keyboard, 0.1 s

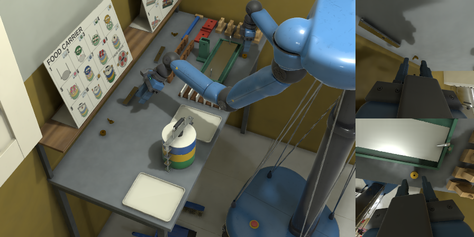R 339 1424 1759, -5 100 0, 5 0 100, 38. L -161 1401 1379, -60 77 -21, 34 0 -94, 33. Base. Camera 2315, 0 74 67, 100 0 0

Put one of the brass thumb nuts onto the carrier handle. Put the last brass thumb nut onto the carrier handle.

R> f8 L> f8
